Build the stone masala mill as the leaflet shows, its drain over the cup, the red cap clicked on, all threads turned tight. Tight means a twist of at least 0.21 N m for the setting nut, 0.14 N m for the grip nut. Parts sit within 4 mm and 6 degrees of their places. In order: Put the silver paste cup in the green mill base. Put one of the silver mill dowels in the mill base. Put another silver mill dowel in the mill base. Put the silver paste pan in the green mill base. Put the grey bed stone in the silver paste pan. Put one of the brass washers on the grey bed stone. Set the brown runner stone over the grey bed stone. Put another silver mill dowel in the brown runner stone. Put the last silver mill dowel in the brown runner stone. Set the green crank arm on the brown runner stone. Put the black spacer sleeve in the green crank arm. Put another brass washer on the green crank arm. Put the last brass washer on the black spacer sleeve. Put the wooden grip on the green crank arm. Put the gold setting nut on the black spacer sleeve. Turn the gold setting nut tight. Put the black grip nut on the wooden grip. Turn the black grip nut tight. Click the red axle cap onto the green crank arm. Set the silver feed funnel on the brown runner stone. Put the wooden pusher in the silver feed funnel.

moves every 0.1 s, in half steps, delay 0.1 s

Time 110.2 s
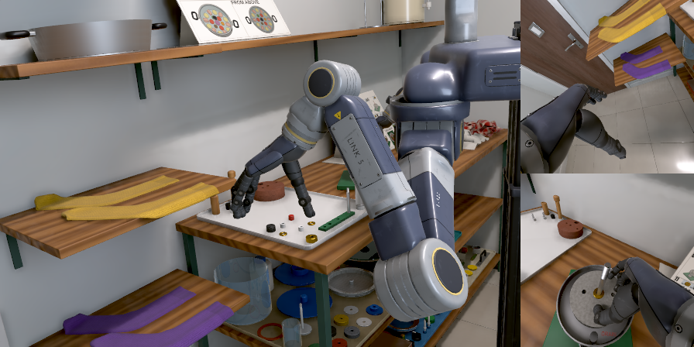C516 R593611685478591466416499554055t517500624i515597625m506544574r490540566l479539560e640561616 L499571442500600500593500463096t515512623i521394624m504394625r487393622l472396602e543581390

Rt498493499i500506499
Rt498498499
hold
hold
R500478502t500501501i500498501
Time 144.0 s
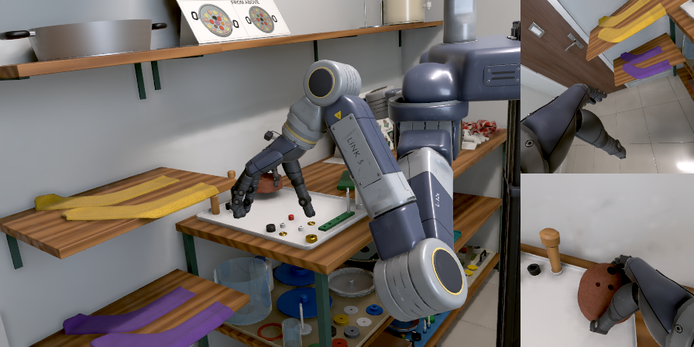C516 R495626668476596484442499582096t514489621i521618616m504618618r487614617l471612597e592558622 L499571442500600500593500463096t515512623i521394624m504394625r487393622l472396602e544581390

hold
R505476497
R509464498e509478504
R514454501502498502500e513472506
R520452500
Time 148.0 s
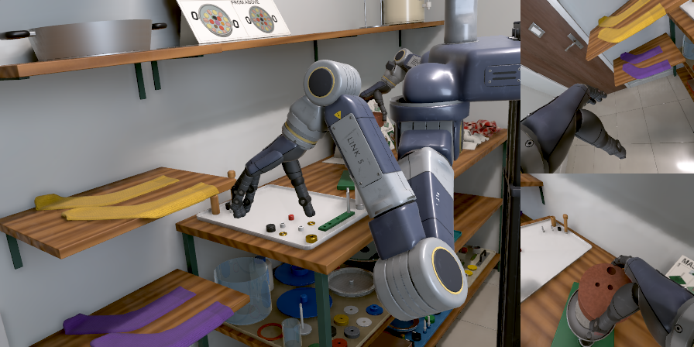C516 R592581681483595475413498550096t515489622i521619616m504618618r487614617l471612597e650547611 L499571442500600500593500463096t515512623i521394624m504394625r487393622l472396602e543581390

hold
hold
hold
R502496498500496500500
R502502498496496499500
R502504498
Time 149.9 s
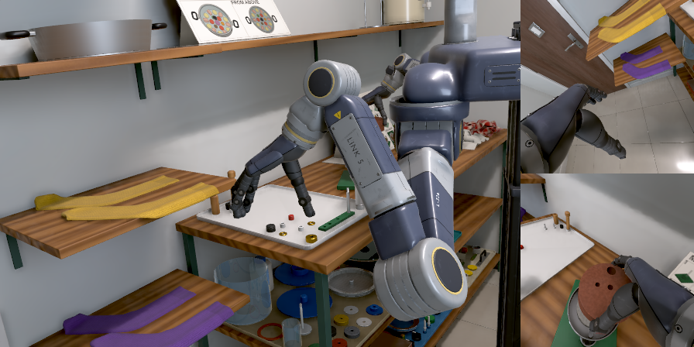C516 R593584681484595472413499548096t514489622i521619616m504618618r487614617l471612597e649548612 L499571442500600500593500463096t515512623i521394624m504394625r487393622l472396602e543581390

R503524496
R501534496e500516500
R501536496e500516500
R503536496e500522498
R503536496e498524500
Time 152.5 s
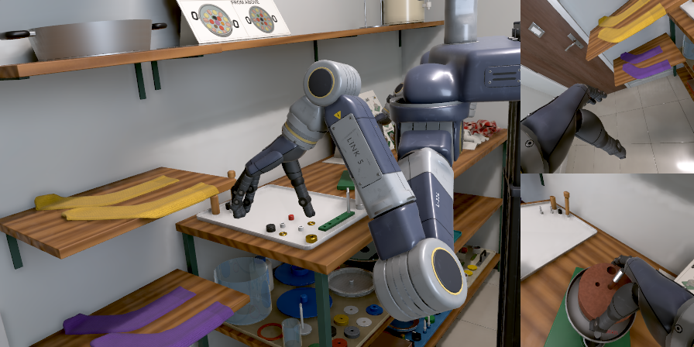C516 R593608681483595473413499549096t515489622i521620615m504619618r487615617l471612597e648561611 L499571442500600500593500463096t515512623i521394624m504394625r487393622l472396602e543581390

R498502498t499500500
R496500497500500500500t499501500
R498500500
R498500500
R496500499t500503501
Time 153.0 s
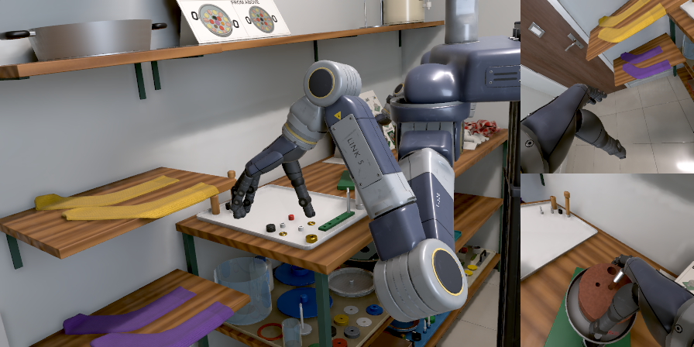C516 R592609681484595472412499548096t514486621i521621614m504620617r487616616l472611597e647561612 L499571442500600500593500463096t515512623i521394624m504394625r487393622l472396602e543581390

R496500501t500504501m500499501
R496498501i500498502
R496494501t499506501
R496476501
R498452502t499506502i500499501
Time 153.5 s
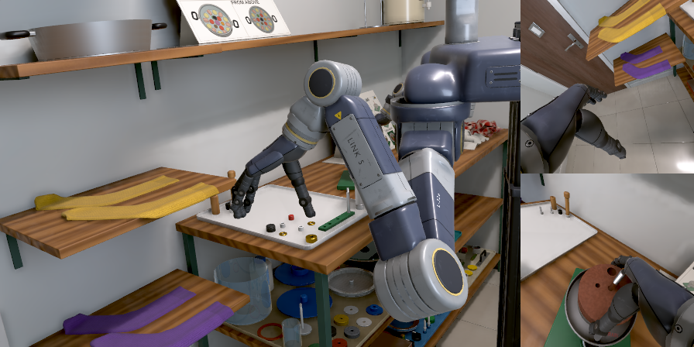C516 R592606681483595472412499548096t513485620i521619616m504619618r487616616l472612597e647561612 L499571442500600500593500463096t515512623i521394624m504394625r487393622l472396602e543581390

R498432500t500507502
R498428498t500507502e501462506
R500438498t500493498r500504498l500504496e502464502
R502452498t500488496e500474502
R502474498t500487495e500484500
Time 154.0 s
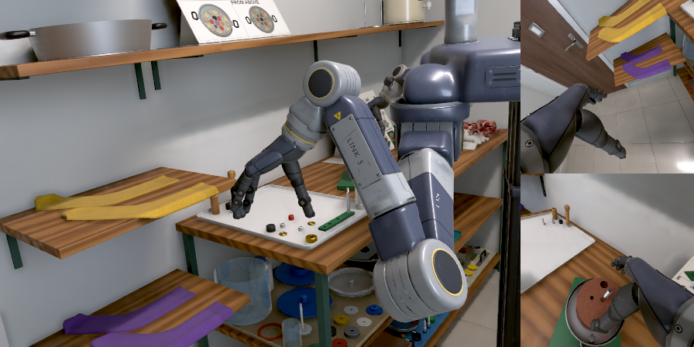C516 R591591681484595473412499548096t513485620i521618617m504619618r487619615l472613596e647552613 L499571442500600500593500463096t515512623i521394624m504394625r487393622l472396602e543581390

Rt500492496e500496498
Rt500495498
Rt502497499
Rt502498499
hold
hold
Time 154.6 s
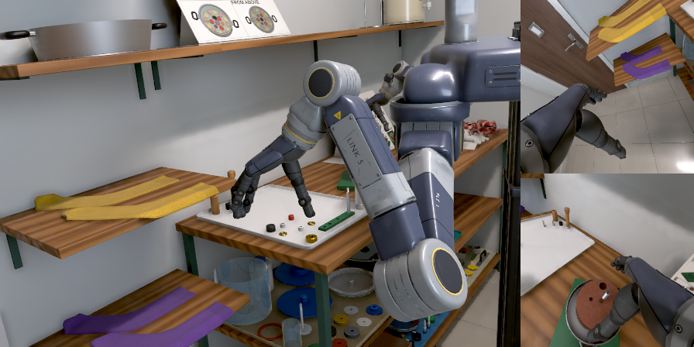C516 R591590681483595472412499548096t515475616i521618617m504619618r487620614l473613596e647552613 L499571442500600500593500463096t515512623i521394624m504394625r487393622l472396602e543581390

R502500498
hold
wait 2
Ri500499500m500498501
Rt500503502i498496502m500477503r500489503l499501499
Rt500507505i496492505m501444490r500454501l501478510
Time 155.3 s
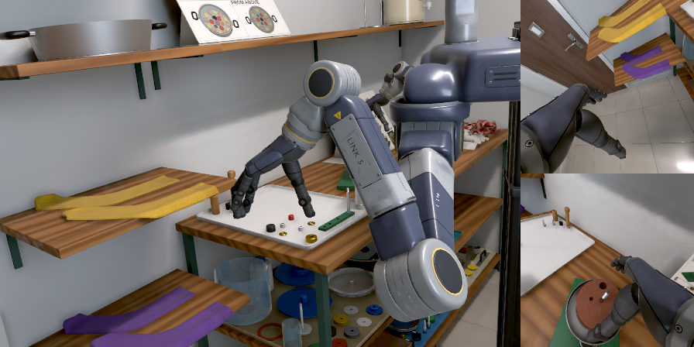C516 R591590681484595472412499548096t515477617i520616618m504602620r487611617l472612597e647552613 L499571442500600500593500463096t515512623i521394624m504394625r487393622l472396602e543581390

Rt502511506i495489506m502435466r502427474l505442503
Rt501510505m502455461r503440456l507431473
Rt499506502m502482470r502472456l504456456
Rl502486465
Rt499500500m500499494l500499487
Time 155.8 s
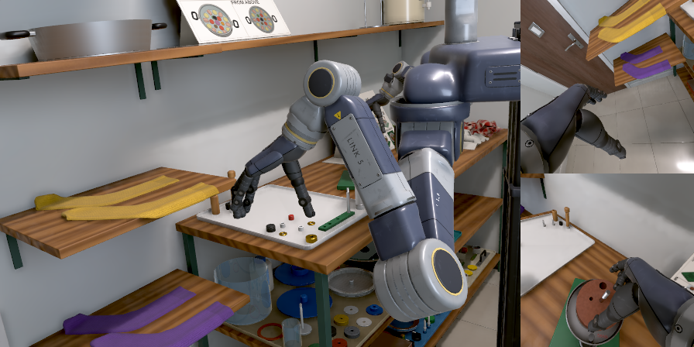C516 R591590681484595472412499548072t515488623i515606623m506544576r490540569l478539563e647552613 L499571442500600500593500463096t515512623i521394624m504394625r487393622l472396602e543581390

Rr500501497l501500497
Rr500500498l501500498
hold
Rl500500498
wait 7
R483498491500506500500t500513502i499485502
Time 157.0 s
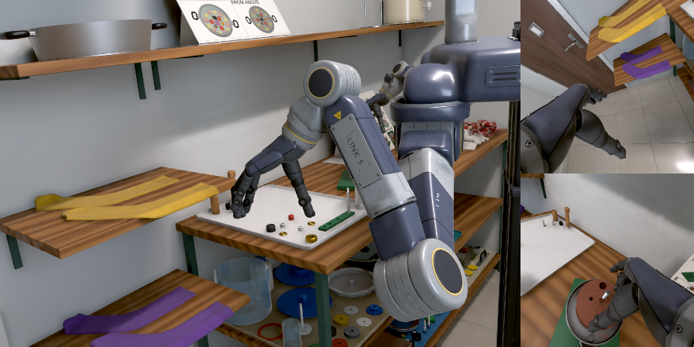C516 R591590681484595472412499548072t515487623i515606623m506544575r490540566l478539560e647552613 L499571442500600500593500463096t515512623i521394624m504394625r487393622l472396602e543581390

R461500479500514500500t501517500i500481497
R437506466500522500500t500514498i500484494
R419512455500528500500t500510493i501487484e526504482
R404520448500530502500t500511486i501489487e519494487
R398524445500530502500t501510486i501490492
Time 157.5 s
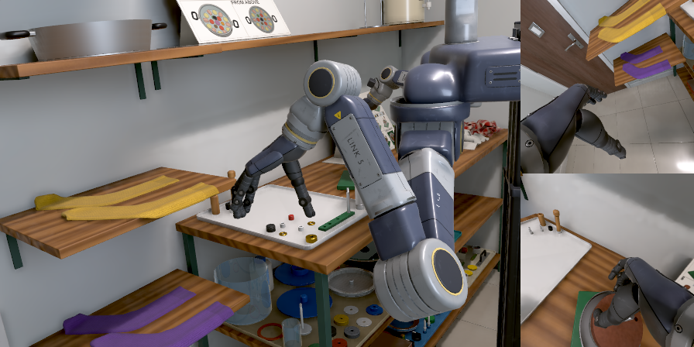C516 R572594672478595476424499566035t515510617i516578610m506544575r490540566l478539560e653553609 L499571442500600500593500463096t515512623i521394624m504394625r487393622l472396602e543581390

R396526444500528500500t501511490i501491498
R396526446500528500500t501511495i501494499
R396528446500528502500t501509498i501494499e460458527
R396528444500528502500t500502499i500498499
R396528444500528502500t500502499i501494498m500500498r500501498l500500498
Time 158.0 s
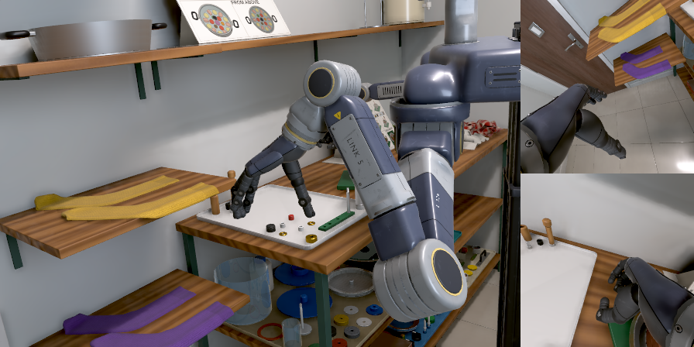C516 R543602658473595482444499583016t517525606i517568607m506544575r490540566l478539560e644544615 L499571442500600500593500463096t515512623i521394624m504394625r487393622l472396602e543581390

R396530446500528502500t500501500i500498500m500500499r500501500l501500500
R396530446500528502500t501503501
R398530447500528502500t500501500i500498500r500500501
R398532449500528500500t500507497i501492497m500500498r500500498l500500498e382532525
R398532449500528500500t500501500i500499500m500500501r500499500l500500499e370530511
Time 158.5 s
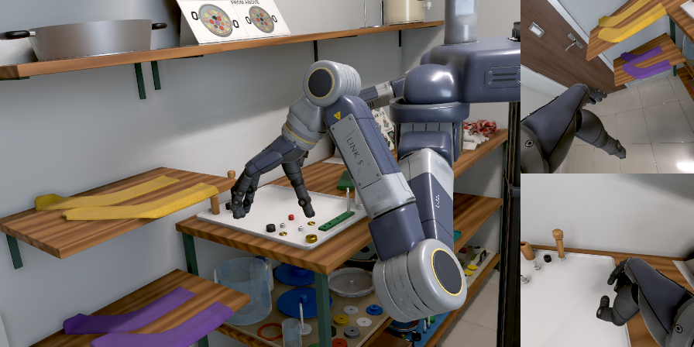C516 R513611643468594489467500594010t517528606i518563606m506543573r490540565l479539559e616547624 L499571442500600500593500463096t515512623i521394624m504394625r487393622l472396602e543581390

R398532447500528500500t500500501i499503501r500500501l500500501e370534501
R398534447500526502500l500500501e368536486
R398534447500526502500e361534471
R400536447500528500500e366528457
R407536451500526500500
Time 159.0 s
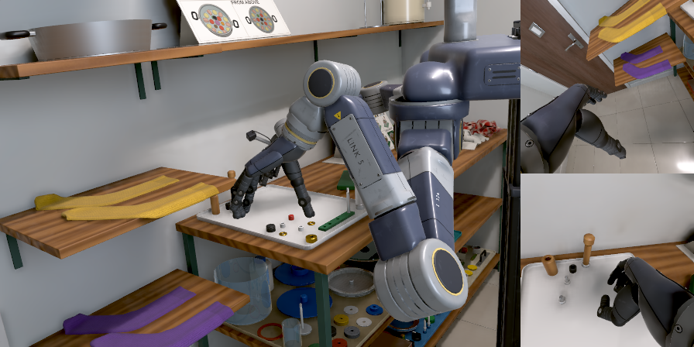C516 R481622628466594498494500600011t517528606i517566607m506543574r490540566l478539560e579555619 L499571442500600500593500463096t515512623i521394624m504394625r487393622l472396602e544582390

R418532457502522500500
R443526467502514500500
R465520479500508502500
R485510491
hold
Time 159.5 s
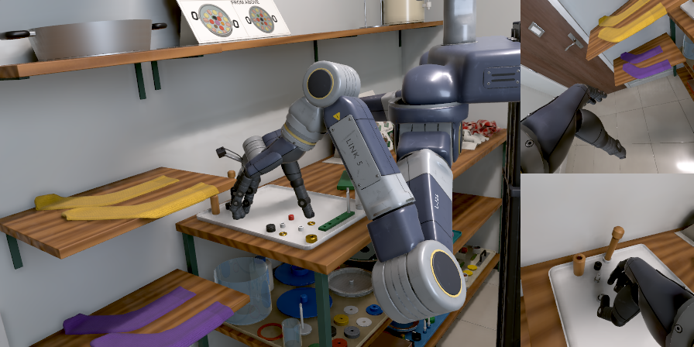C516 R470627622466594501504500600011t517528606i517566607m506543574r490540566l478539560e562561608 L499571442500600500593500463096t515512623i521394624m504394625r487393622l472396602e543581390

hold
hold
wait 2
R502498502
hold
hold
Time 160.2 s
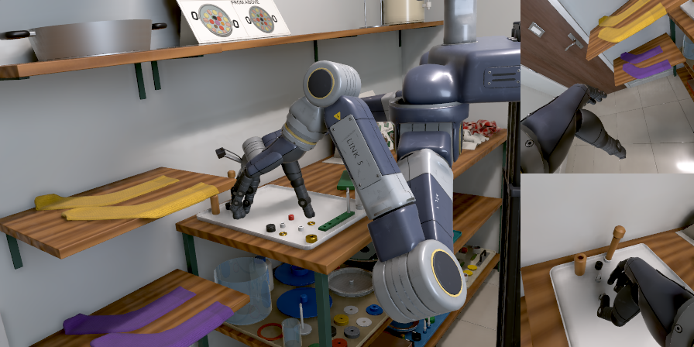C516 R469627622465594501504500600011t517528606i517566607m506543574r490540566l478539560e562561608 L499571442500600500593500463096t515512623i521394624m504394625r487393622l472396602e543581390

R502500500
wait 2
R502512500
R502528500
R500532500e492510490
R500528500
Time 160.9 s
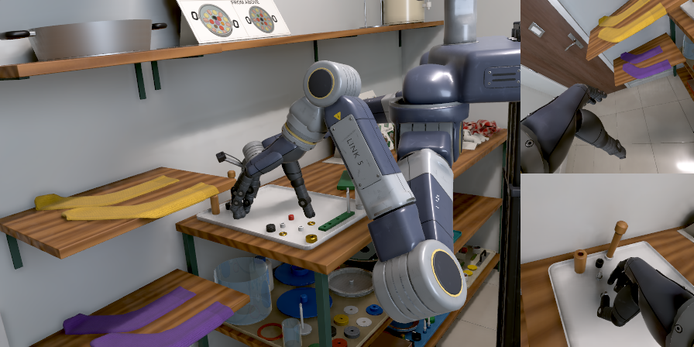C516 R469632622466594501504500600011t517528606i517566607m506543574r490540566l478539560e561563607 L499571442500600500593500463096t515512623i521394624m504394625r487393622l472396602e543581390

R502526498
R504524499
R504512501
hold
R502500500
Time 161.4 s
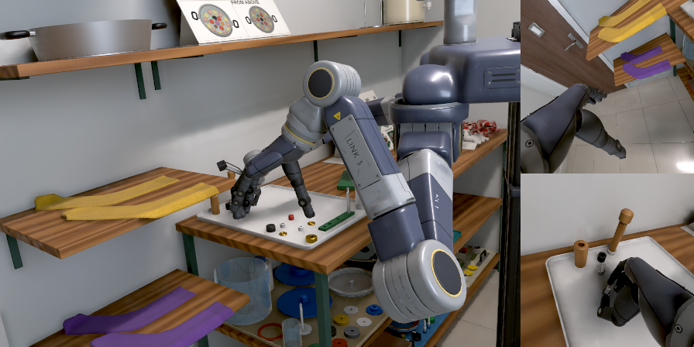C516 R469637622465594501504500600011t517528606i517566607m506543574r490540566l478539560e560566605 L499571442500600500593500463096t515512623i521394624m504394625r487393622l472396602e543581390

Rt500504500i500496500
Rt501505500
Ri501495500
Rt500502500i500495500
Rt500501500i501495500
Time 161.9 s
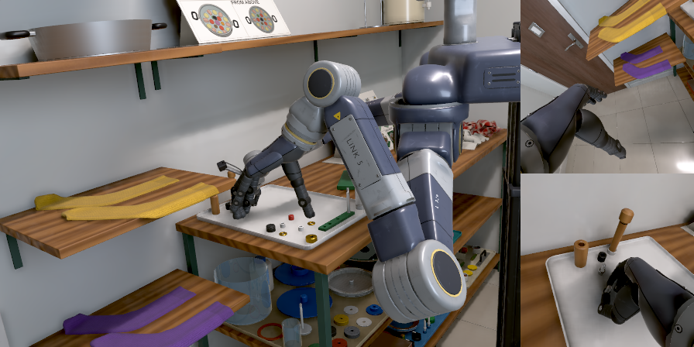C516 R469638622466594501504500600003t518533607i518560608m506543574r490540566l478539560e560566605 L499571442500600500593500463096t515512623i521394624m504394625r487393622l472396602e543581390

Rt500502500i501495500
Rt500503500i501495500
Rt500503500i500495500
Rt500499500i500499500
R502498500t500501498i500498498m500500499r500500499
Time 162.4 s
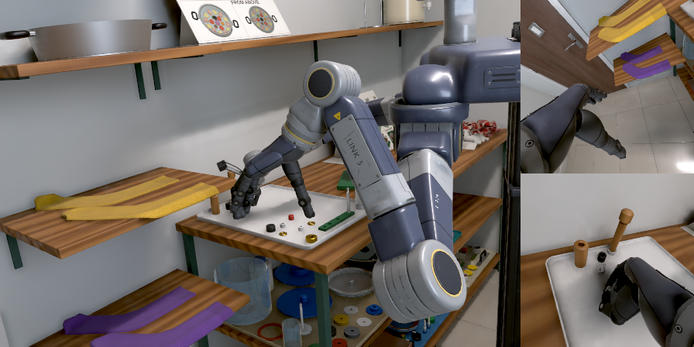C516 R469637622465594501504500600000t518535607i519555609m506543574r490540566l478539560e560566605 L499571442500600500593500463096t515512623i521394624m504394625r487393622l472396602e543581390

Rt501503497i501497497m500500497r500500497l501500497
hold
Rt500503499i500496499m500500497r500500497
Rm500500497r500500497l501500497
Ri501496498m500500497
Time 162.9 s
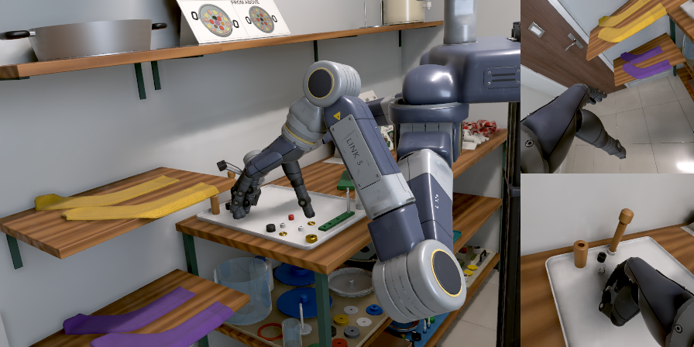C516 R469637622466594501504500600000t518535606i519555608m506543570r490540562l479539556e560566605 L499571442500600500593500463096t515512623i521394624m504394625r487393622l472396602e543581390

R502496498m500500497r500500497l500500498
R502482498m500500497r500501497l500501498
R506468501500502500500
R523462506502506500500i500496498m500501498l500501499
R544462514502514500500
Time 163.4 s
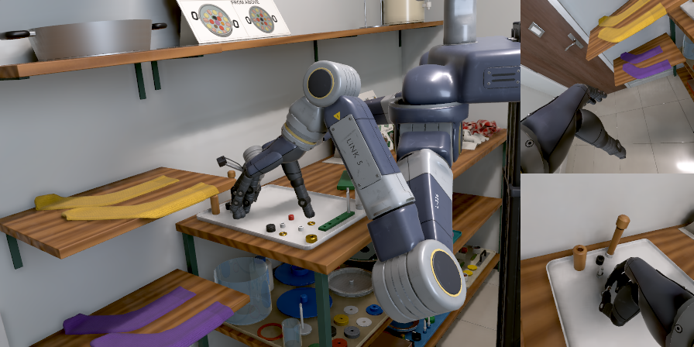C516 R472631623465594503507499600000t518535606i519554608m506544565r490541559l479540553e562563608 L499571442501600500593500463096t515512623i521394624m504394625r487393622l472396602e543581390

R571464523500520500500t500504499m500501499r500501499l500501499e541476534
R592464531500526500500e556472541
R603464535500528498500
R607466536500526498500
R609468536500526500500e575480534
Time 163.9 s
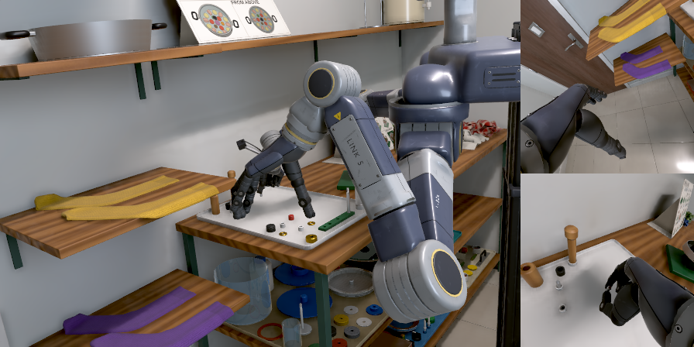C516 R495622631467594511528499596000t517536606i519554608m506545565r490542558l478541552e578558618 L499571442500600500593500463096t515512623i521394624m504394625r487393622l472396602e543581390

R609468536502526498500
R609468538500526498500
R609468538500526498500e578480518
R609470540500526498500e579480512
R607470540500526498500e580480508
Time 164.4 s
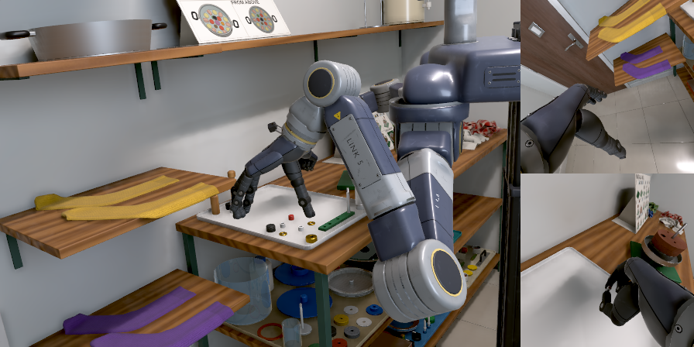C516 R525613642471594520551497586000t517536606i519554608m506545565r490542558l478541552e600552624 L499571442500600500593500463096t515512623i521394624m504394625r487393622l472396602e544581390

R607472540500526500500e581484503
R607472540500524498500e582482499
R606470542502524498500e581478492
R606472544502524498500e576482487
R605470546500526498500e574480483
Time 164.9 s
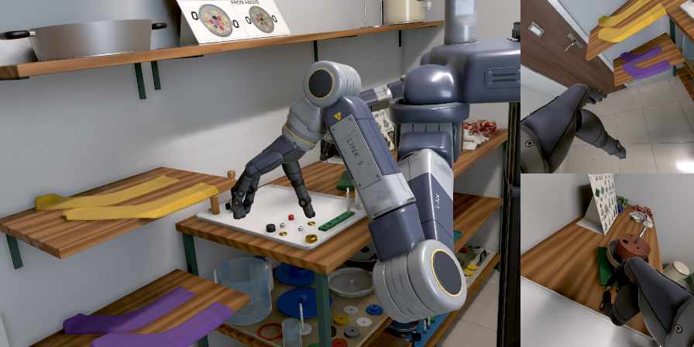C516 R558605655478594527571496570000t517536606i519554608m506545565r490542558l478541552e624547623 L499571442500600500593500463096t515512623i521394624m504394625r487393622l472396602e543581390

R604474545500526500500e573482479
R603476547500524500500e567484476
R600476551500524498500e557484476
R592478555502526498500e544488480
R577484555502524498500e529490485
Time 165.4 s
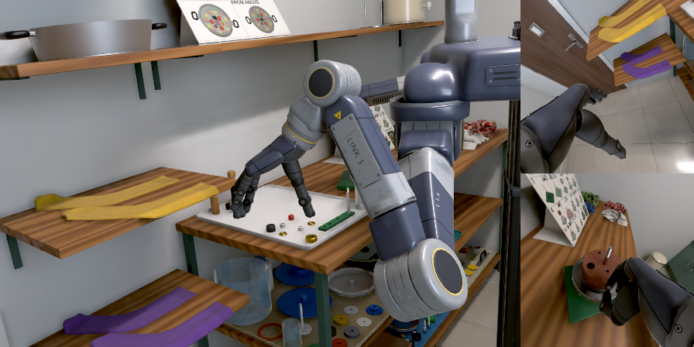C516 R585599670486594532586496551000t517536606i519554608m506545565r490542558l478541552e641543617 L499571442500600500593500463096t515512623i521394624m504394625r487393622l472396602e543581390

R554492550500516498500
R529502540
R512512523
R505518507
R502512498
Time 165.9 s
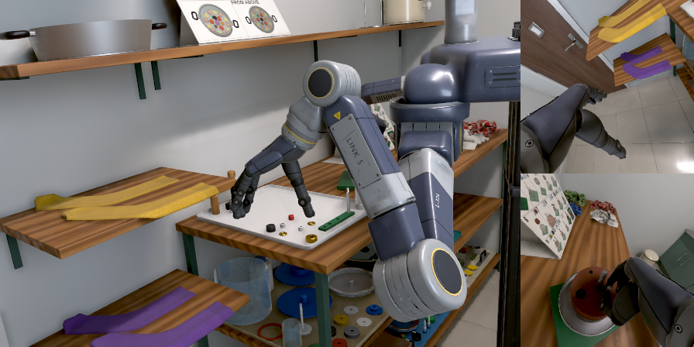C516 R590601677488594532588495547000t517536606i519554608m506545565r490542558l478541552e642544616 L499571442500600500593500463096t515512623i521394624m504394625r487393622l472396602e543581390

R500502498502502500500
R500498498
hold
Rt501503499i501495497r499501499
hold
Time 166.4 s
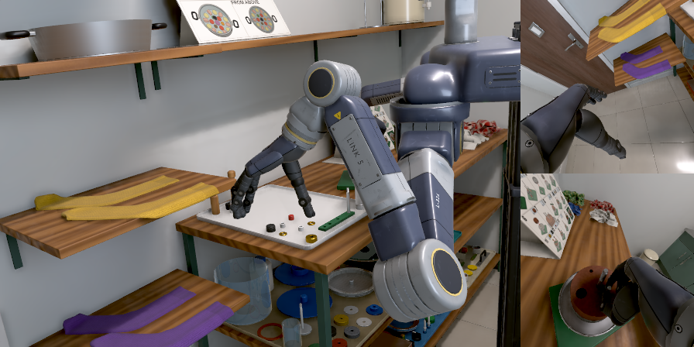C516 R590601677488594533589495546000t518536606i519554608m506545565r490542557l478541552e642544616 L499571442500600500593500463096t515512623i521394624m504394625r487393622l472396602e543581390

hold
R501498496
hold
hold
hold
R502506498
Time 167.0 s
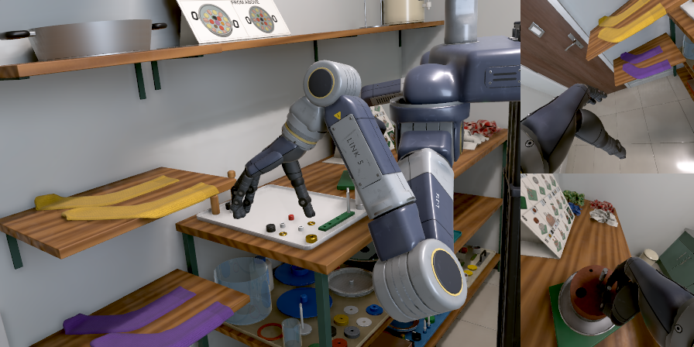C516 R590601677488594533588495546000t518535606i519554608m506545565r489542557l478541552e642544616 L499571442500600500593500463096t515512623i521394624m504394625r487393622l472396602e543581390

R502512498
R502514498
R500512498
R500506498
hold
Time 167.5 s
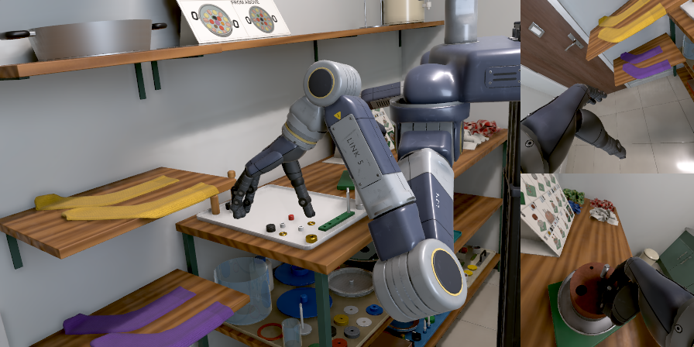C516 R590605677488594533589495546000t518535606i519554608m506545565r489542557l478541552e642546616 L499571442500600500593500463096t515512623i521394624m504394625r487393622l472396602e543581390

hold
R502504498
R502510498e496498501
R502512498
R500510498
hold
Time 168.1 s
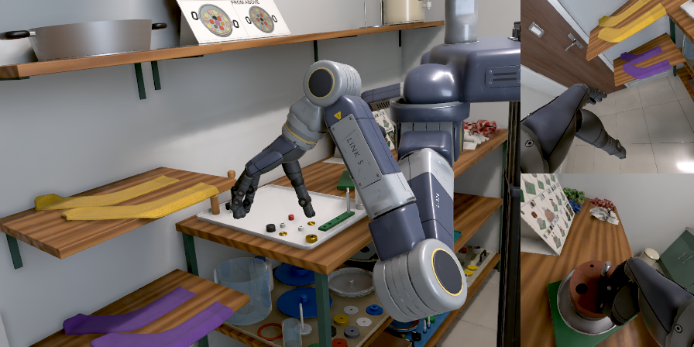C516 R590607677488594533588495546000t518535606i519554608m506545565r489542557l478541552e642546616 L499571442500600500593500463096t515512623i521394624m504394625r487393622l472396602e543581390

hold
hold
Rt500502500i501496498
R502502500498498500500t500501500i500499499
Rt500499500i500501500
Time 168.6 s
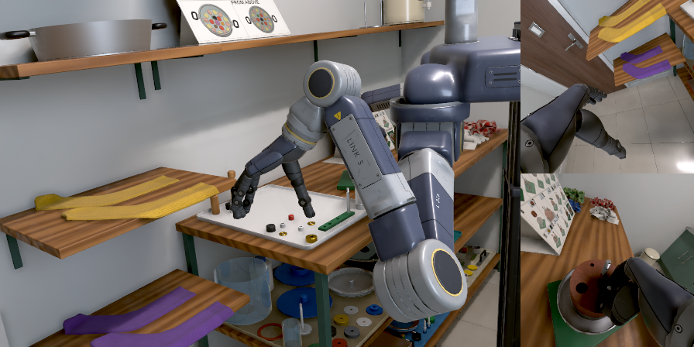C516 R590607677488594533588495546000t518535606i519554608m506545565r489542557l478541552e642546616 L499571442500600500593500463096t515512623i521394624m504394625r487393622l472396602e543581390

R502502498500502498500t500497500i500502500
Rt500496500i500503500
R500502500500498500500t500495501i499504500
Rt500492503i499507500m500499504r500500503l500500502
R502498498500502500500t499492502i499507500m500499505r500500504l500500503
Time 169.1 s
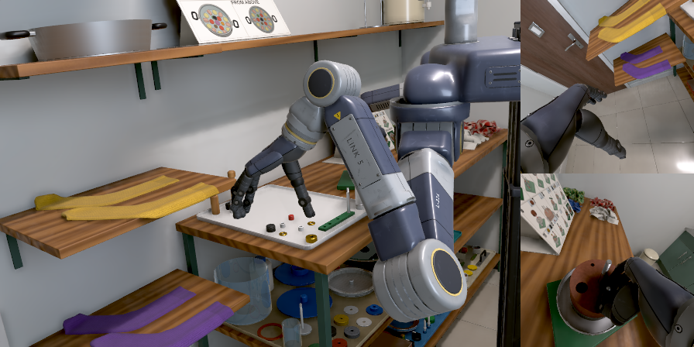C516 R590607677489594533588494547005t518532605i518560608m506544566r490542558l478541552e642547616 L499571442500600500593500463096t515512623i521394624m504394625r487393622l472396602e543581390

R501482496500502500500t498491503i499506500m500500506r500499503l500499503
R496468489500496500500t498492501m500500505r500500502l500500503
R479470468500488500500t499500500i500501500m500500504r500500502l501498503
R459484446500482502500t500504499m500500502r500500502l501498503e500490500
R432498437500476502500t501505499m500500501r500500502l501499503e478492510
